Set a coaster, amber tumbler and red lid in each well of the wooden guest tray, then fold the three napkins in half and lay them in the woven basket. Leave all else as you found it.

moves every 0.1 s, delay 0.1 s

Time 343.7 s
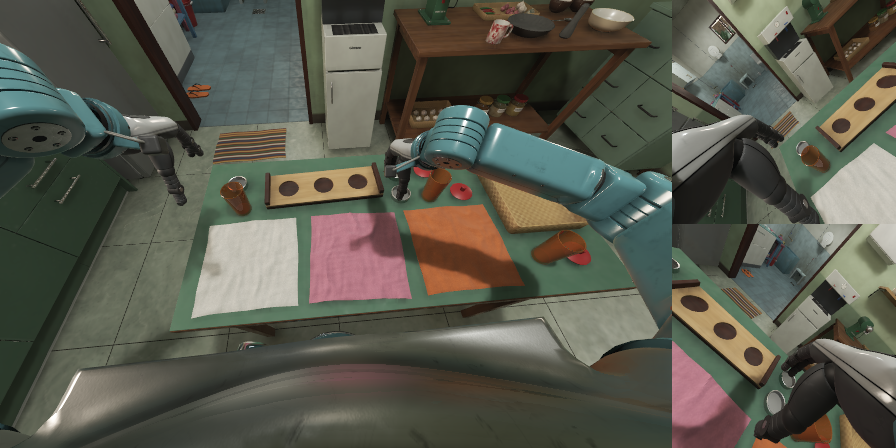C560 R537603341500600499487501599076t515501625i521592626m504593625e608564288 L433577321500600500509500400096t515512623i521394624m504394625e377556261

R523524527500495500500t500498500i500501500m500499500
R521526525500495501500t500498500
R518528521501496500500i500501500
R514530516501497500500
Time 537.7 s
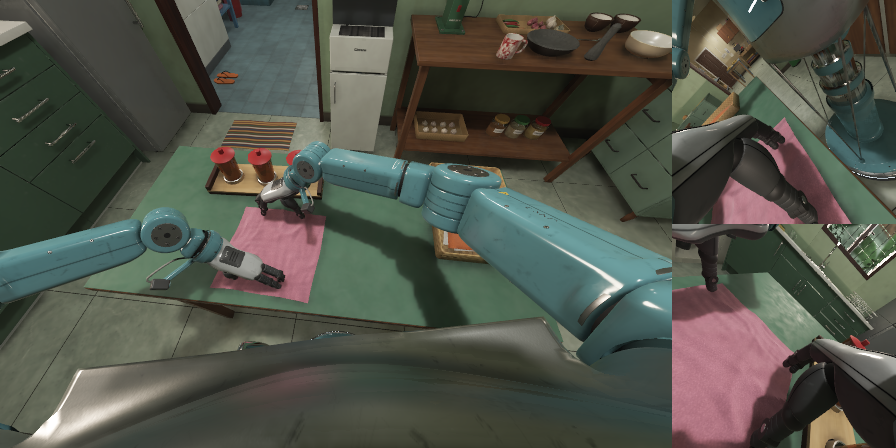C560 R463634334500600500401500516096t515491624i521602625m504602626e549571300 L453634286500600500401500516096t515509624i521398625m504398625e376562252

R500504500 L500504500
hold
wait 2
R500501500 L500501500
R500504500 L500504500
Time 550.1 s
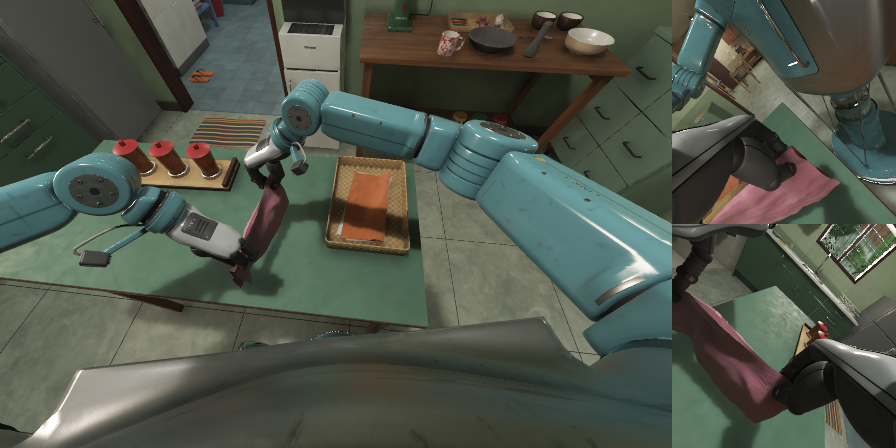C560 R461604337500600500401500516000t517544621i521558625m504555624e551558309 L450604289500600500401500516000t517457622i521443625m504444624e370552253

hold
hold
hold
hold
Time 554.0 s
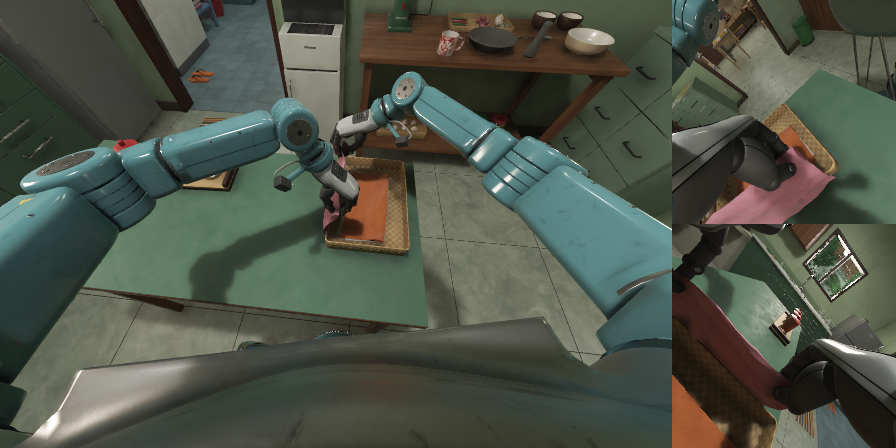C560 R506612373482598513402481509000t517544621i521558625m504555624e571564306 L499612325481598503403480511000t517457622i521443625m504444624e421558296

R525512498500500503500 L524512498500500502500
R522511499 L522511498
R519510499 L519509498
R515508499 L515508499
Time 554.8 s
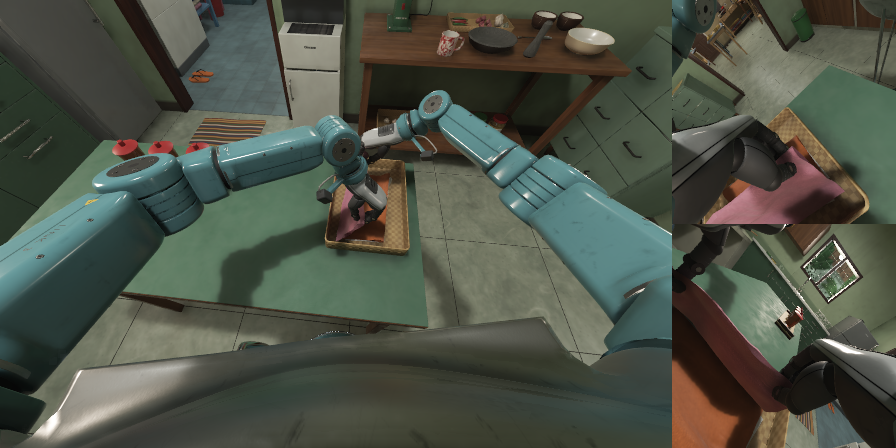C560 R521619372479597513403478509000t517544621i521558625m504555624e579569302 L513619324478598503403478511000t517457622i521443625m504444624e437561297

hold
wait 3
R499500500 L499500500
hold
hold
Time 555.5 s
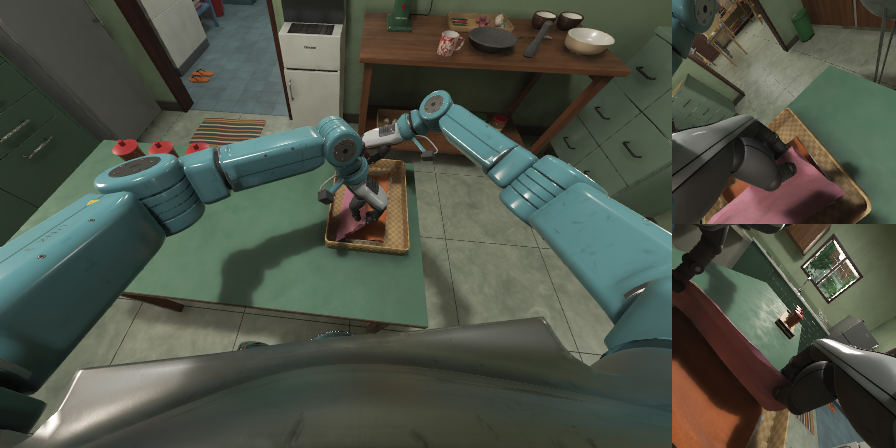C560 R521619372479597513403478509000t517544621i521558625m504555624e579569302 L514619323478598503403478511000t517457622i521443625m504444624e437562297

hold
R503502500 L503502500
R506504499 L506504499e506498501
R511507499 L510507499
R513509499 L513508499
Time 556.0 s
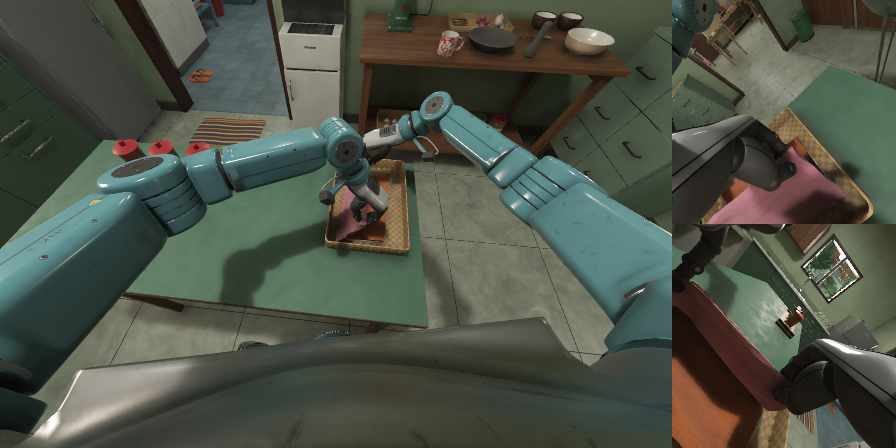C560 R522620372479597512403478509000t517544621i521558625m504555624e580569302 L515620323478598503403478511000t517457622i521443625m504444624e438561297

R515511499 L515510498
R515511498 L515511498500500501500
R515511498500500501500 L515512498
R514511499500500502500 L514512498501500501500
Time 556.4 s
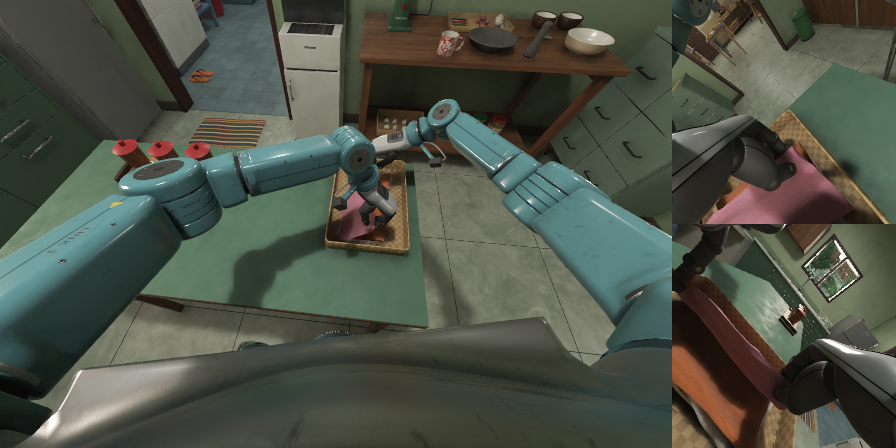C560 R528624371479597513403478509000t517544621i521558625m504555624e582571300 L521624323477597503403477511000t517457622i521443625m504444624e445563296

R513513499500500502500 L513512498501500502500
R512513499501500502500 L512512498
R509510499 L510510499500500502500
R506507499 L506507499
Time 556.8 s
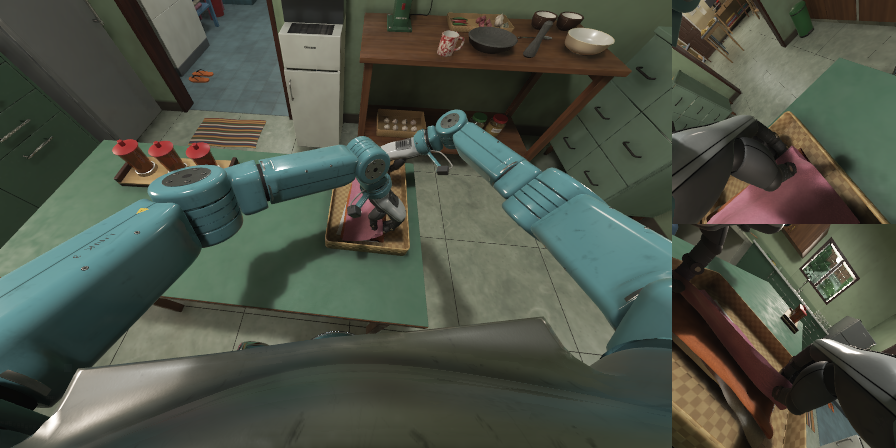C560 R534629371476596513404475508000t517544621i521558625m504555624e582573299 L526629322475597503404475511000t517457622i521443625m504444624e453565294

R503503500 L503503499
L501501500
R500500500
hold
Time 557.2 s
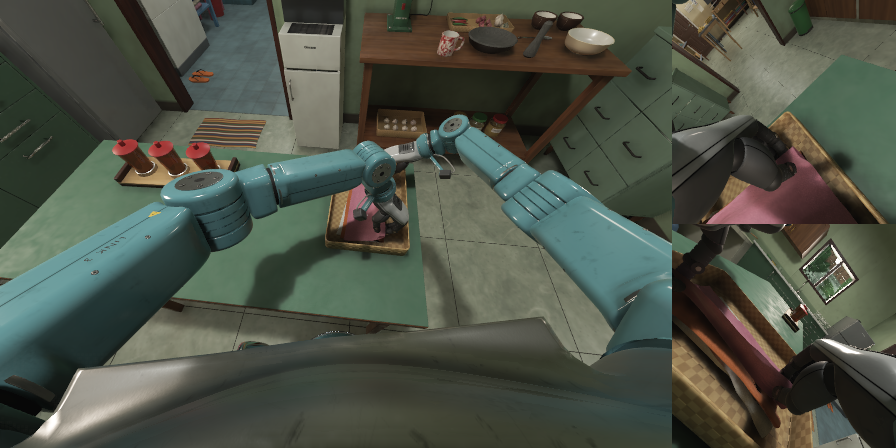C560 R535631371476596513404475508000t517544621i521558625m504555624e582573299 L528631322474597503404474511000t517457622i521443625m504444624e456565293

Rt501517493 Li499516494m500505498
Rt500509496i499490496m500499499 Lt500491496i499510496m500501499
Rt499493501i500502499m500507501 Lt499506501i499498499m500494501
Rt499482502i500510500m500512501 Lt498517502i499489500m500489501
Rt499480503i501511501m500512501 Lt498519503i500487501m500489502
Rt499485502 Lm500493501
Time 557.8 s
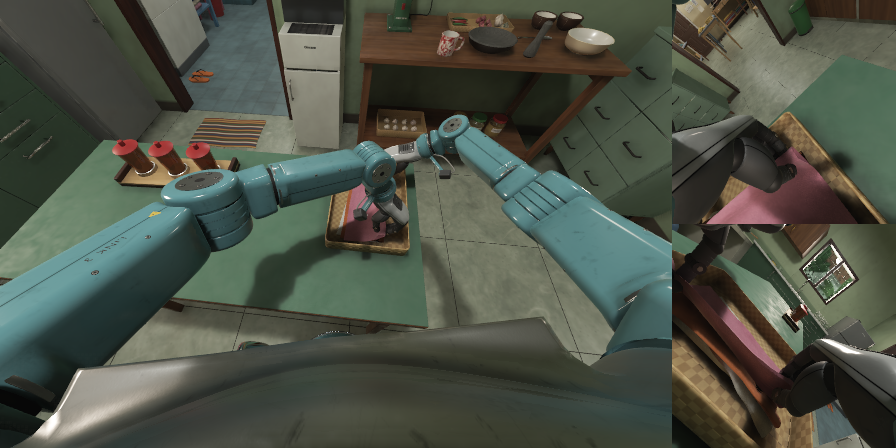C560 R535631370476596513404475508007t516539622i521560624m504561624e582573298 L528631322474597503404474511007t516461622i521441624m504439624e456565293

Rt500494501m500503501 Lt500506501i500496501
Rt500499500 Lt500501500
Li500501500
hold
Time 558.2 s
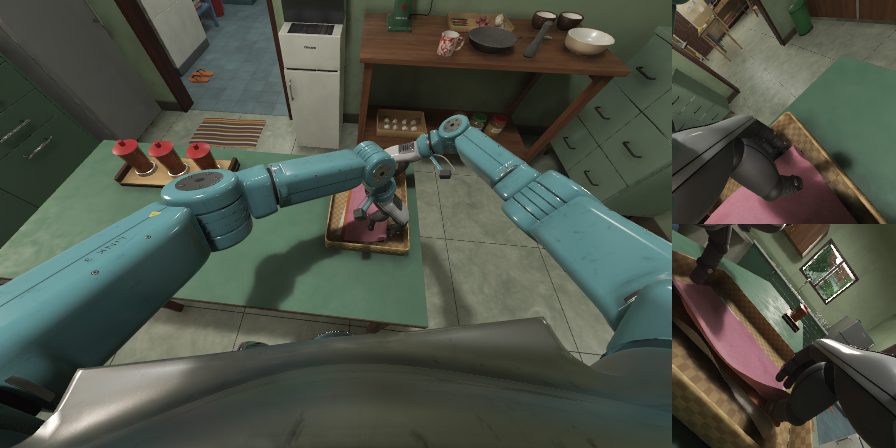C560 R535631370476596513404475508029t515525624i521569626m504569626e582573298 L528631322474597503404474511028t515475624i521432626m504432625e456565293

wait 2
R500497500 L500498500
R501495500 L501495500
R503492500 L502492500
R503489500 L503489499
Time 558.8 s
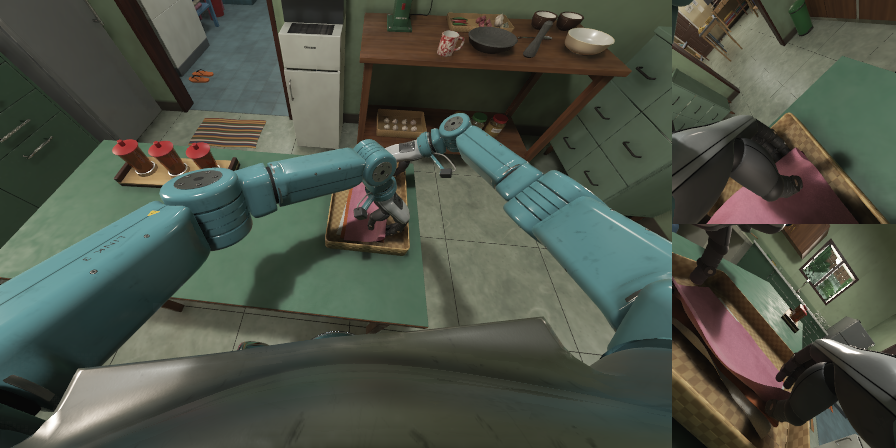C560 R536630370476596513404475508029t515525624i521569626m504569626e583573298 L528630322474597503404474511028t515475624i521432626m504432625e455565294

R504486500e510493500 L504486499
R504484499 L504484500
R504483499 L504483500
R503484499 L504484499
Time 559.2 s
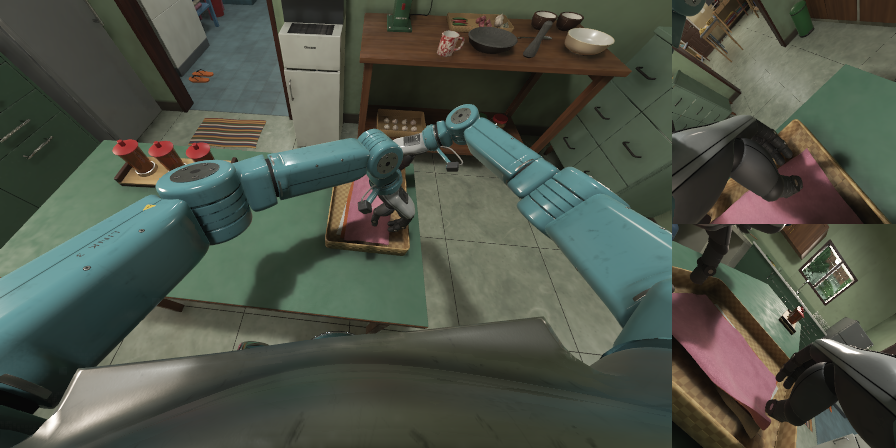C560 R537624370476596513404475508029t515525624i521569626m504569626e587571298 L530624322474597503404474511028t515475624i521432626m504432625e456562295

R503487500 L503488499
R503491500 L502491500
hold
hold
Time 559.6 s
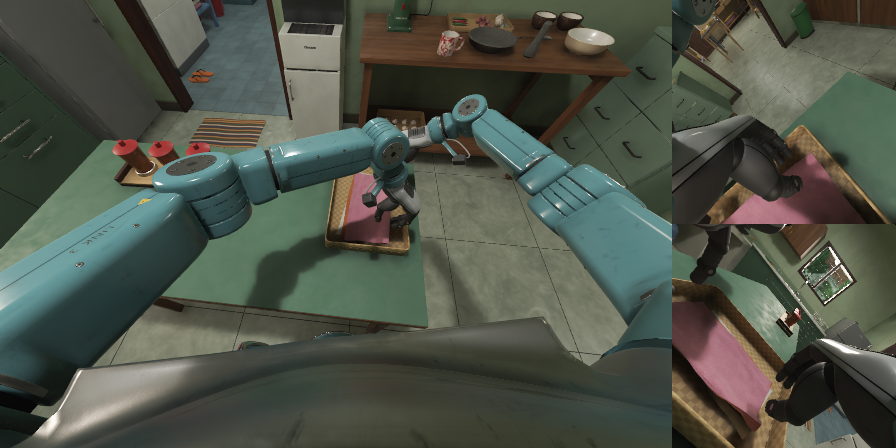C560 R538619370476596513404475508029t515525624i521569626m504569626e590569297 L531619322474597503404474511028t515475624i521432626m504432625e456560295

L500500500
R499500500
R500499500t500497501i500502500m500502500 Lt500502500i500498500m500497500
R501497499t500492501i500508500m500508500 L498498499t500508500i500492500m500492500
R503495498t500487500i500513500m500513500 L495495498t500513500i500487500m500487500
R505490496t500483500i500517500m500517500 L490489497t500517500i500483500m500484500
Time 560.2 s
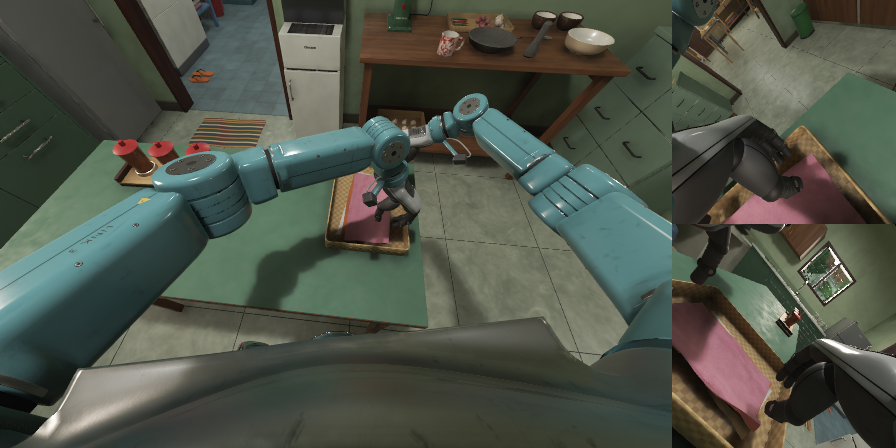C560 R539618370476596513404475508034t515522625i521571626m504571626e590569297 L531618321474597503404474511033t515477624i521429626m504429625e456559296

R508484493499501500500t500482499i500518499m500518499 L484484495500499499500t500518500i500482500m500482500e477492507
R512479490498503499500t500481500i500518500m500518500 L477479493500497498500t500519500i500482500m500482500
R515476487497506497500t500482499i500515500m500518500 L471476492500495496500t500517500i500485500m500482500
R517476484496509496500t500486499i500510500m500514500 L466477491500493495500t500515498i500490499m500486499
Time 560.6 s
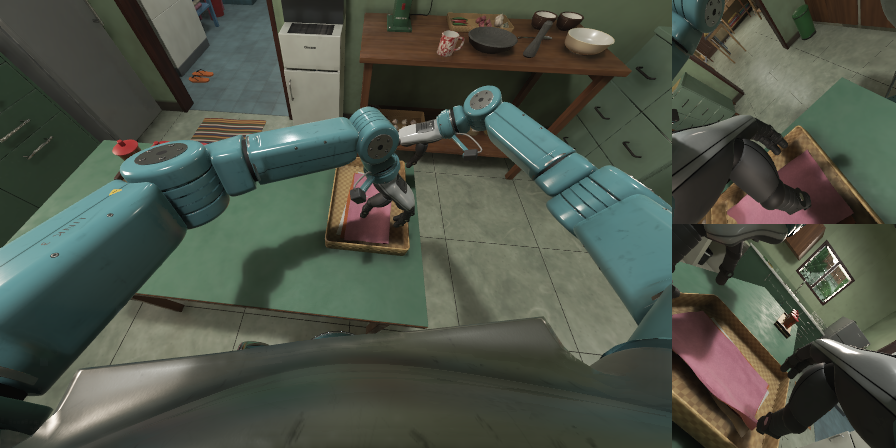C560 R542612367477596513404476511076t515502625i522593626m504592626e597567294 L524612319476597503403475509075t515498625i521407626m504408626e446557298

R517478482495511495500i500507498 L464479491500491494500i500492498
R518480480495512494500t500497499e530482482 L462483490500490493500
R519482479495513494500e529480481 L461486490500490492500
R520485478494513495500 L461488490500491492500
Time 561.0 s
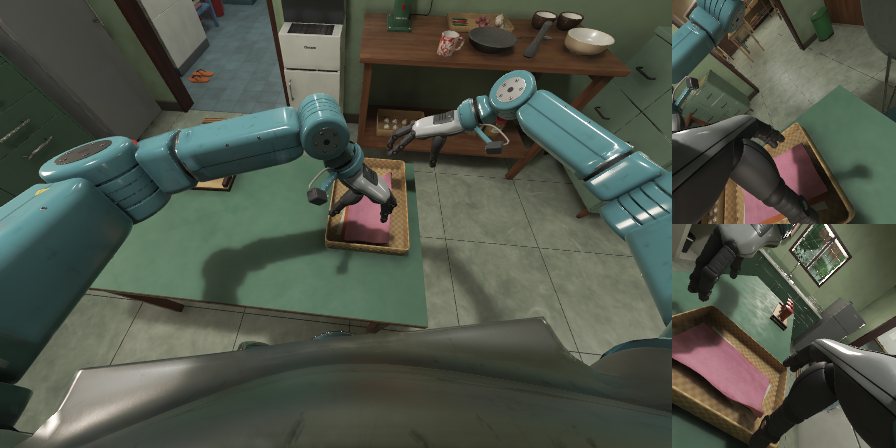C560 R550603360486599509405484527096t515488623i521602625m504606626e609561287 L509603315484599502401484496096t515512623i522395624m504394625e424556297

R520487477494513495500 L460489490499491493500
R521487477495512495500 L460491490499491494500e452498477
R520488477495510495500 L461491490500492495500
R518489479496507497500 L465492491500494496500
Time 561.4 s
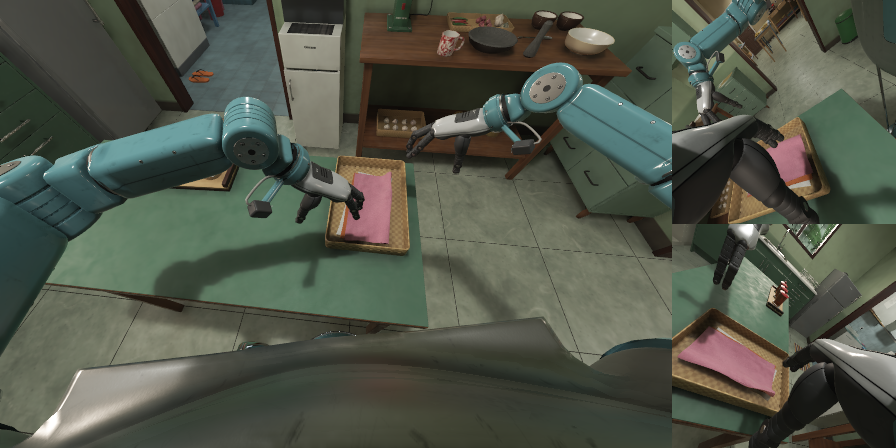C560 R557597351494600504410493543096t515488623i521602626m504606626e620553278 L495598312494600500401494484096t515513623i522394624m504394625e403557289

R516491482498505498500 L470494493500496497500
R513493486 L476495495
R510495489 L482495496
R507497493499500500500 L488497497
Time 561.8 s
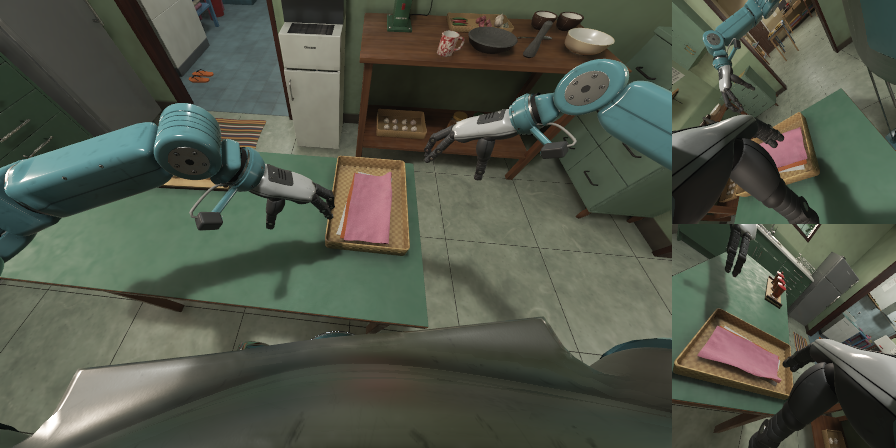C560 R566593342499600501415499552096t515488623i521602626m504606626e625548270 L480595308500600501403501476096t515513623i522394624m504394625e389556279

R505498496 L493499498
R502499498 L497500499
L499500500
hold
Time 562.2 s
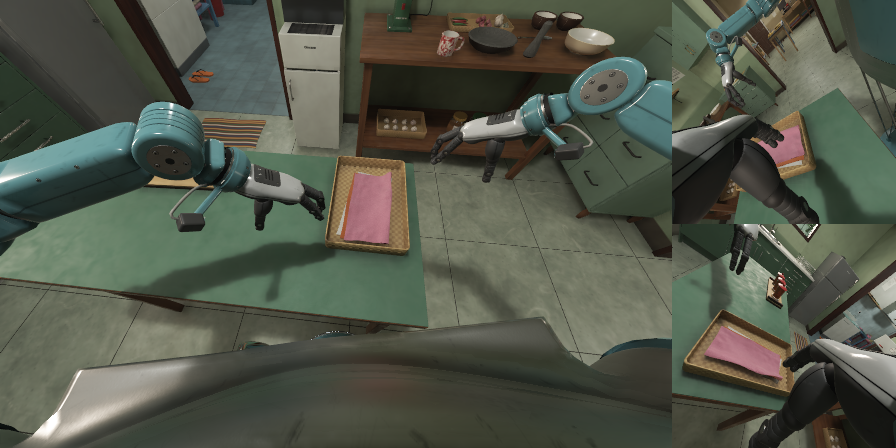C560 R568592339499600500415499552096t515488623i521602626m504606626e627547268 L476594307500600501403500476096t515513623i522394624m504394625e386555277

hold
hold
hold
hold
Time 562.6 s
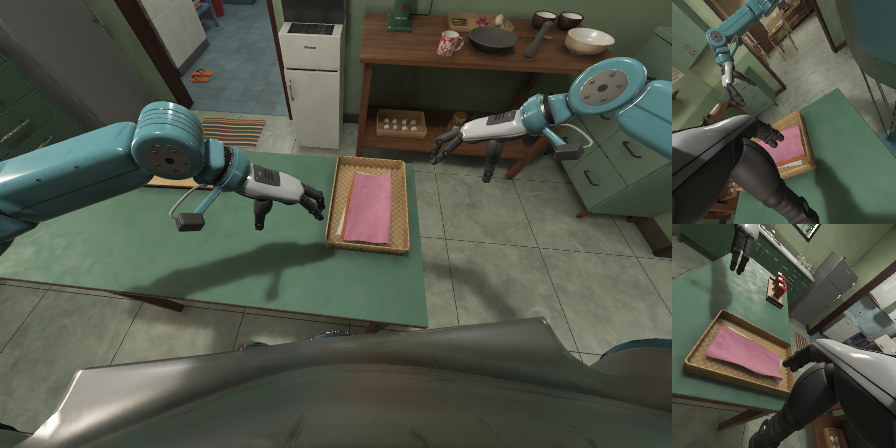C560 R568592339499600500415499552096t515488623i521602626m504606626e627547268 L476594307500600500403500476096t515513623i522394624m504394625e386555277

hold
hold
hold
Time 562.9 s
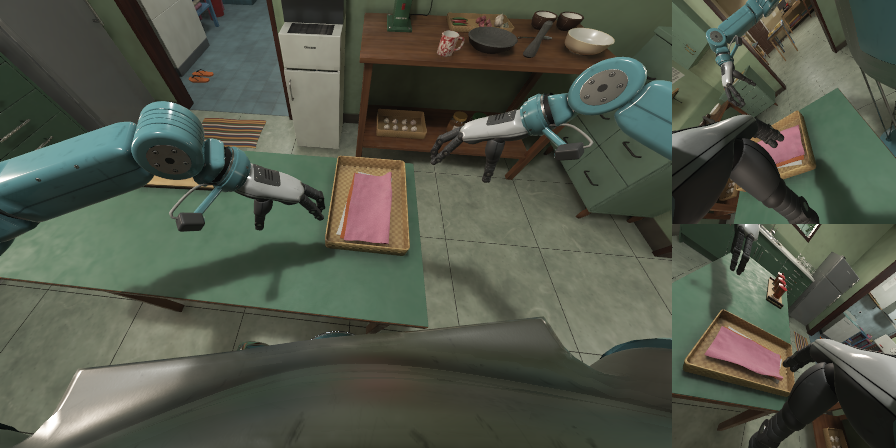C560 R568592339499600500415499552096t515488623i521602626m504606626e627547268 L476594307500600500403500476096t515513623i522394624m504394625e386555277

hold
hold
hold
hold
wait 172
done
